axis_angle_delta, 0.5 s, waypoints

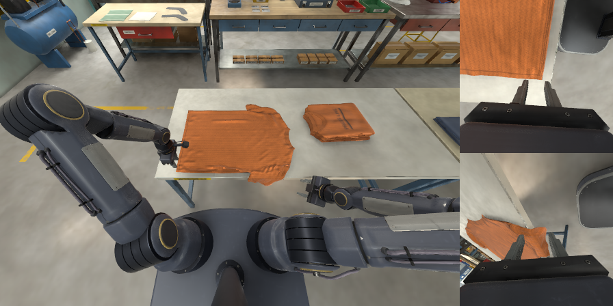R 286 -330 888, 46 24 -86, -87 31 -38, 50. L 421 276 881, 0 0 -100, -100 0 0, 33. Base. Head 0 58. Camera 41 -1 1578, 53 0 -85, 0 -100 0

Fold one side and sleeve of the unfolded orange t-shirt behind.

right position: -0.4 0.9 -6.8; rotation: 0.95 -0.24 -0.20 32.6
left position: 0.1 -0.1 -3.0
base: 0.0 0.0 0.0
head: -0.1 0.0
